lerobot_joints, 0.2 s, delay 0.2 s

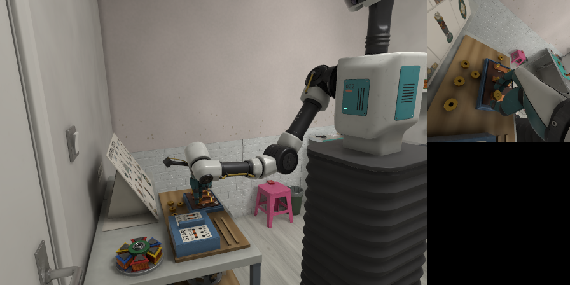R joints 33 -2 65 -37 -113 110, 481 -314 62, 1 0 -100, -48 -88 -1, 29, tips 16 25 124, 24 68 126, 7 70 125, -10 43 57, -22 41 51. Torso joints 442. Base. Camera 832 555 493, -43 -88 -23, -90 44 -3
{"j1.pos": 32.7, "j2.pos": -2.2, "j3.pos": 65.3, "j4.pos": -36.6, "j5.pos": -113.4, "j6.pos": 109.8, "grip.pos": 30, "thumb_x.pos": 16.2, "thumb_y.pos": 24.8, "thumb_z.pos": 124.3, "index_x.pos": 23.9, "index_y.pos": 68.0, "index_z.pos": 125.6, "middle_x.pos": 6.8, "middle_y.pos": 69.5, "middle_z.pos": 125.2, "ring_x.pos": -10.0, "ring_y.pos": 42.5, "ring_z.pos": 56.6, "little_x.pos": -21.9, "little_y.pos": 40.8, "little_z.pos": 51.4, "t1.pos": 441.8, "forward.pos": 0.0, "left.pos": 0.0, "turn_left.pos": 0.0}

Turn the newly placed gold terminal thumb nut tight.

{"j1.pos": 16.3, "j2.pos": -1.4, "j3.pos": 91.5, "j4.pos": -34.2, "j5.pos": -89.7, "j6.pos": 59.8, "grip.pos": 36, "thumb_x.pos": 15.1, "thumb_y.pos": 22.3, "thumb_z.pos": 124.2, "index_x.pos": 23.8, "index_y.pos": 71.8, "index_z.pos": 125.6, "middle_x.pos": 6.6, "middle_y.pos": 72.4, "middle_z.pos": 125.2, "ring_x.pos": -10.0, "ring_y.pos": 39.3, "ring_z.pos": 64.0, "little_x.pos": -20.8, "little_y.pos": 39.2, "little_z.pos": 56.1, "t1.pos": 441.8, "forward.pos": 0.1, "left.pos": 0.2, "turn_left.pos": 0.0}
